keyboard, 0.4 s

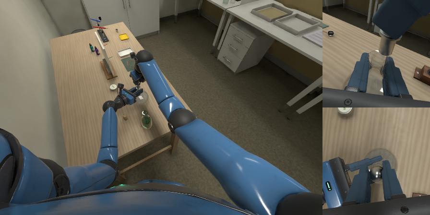R -137 587 576, -29 91 30, 73 0 69, 23. L -139 666 580, 58 25 78, 80 0 -60, 26. Camera 765, 0 83 56, 100 0 0

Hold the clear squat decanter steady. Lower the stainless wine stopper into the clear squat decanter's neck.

R> a4 f3 w2 x23 L> x26
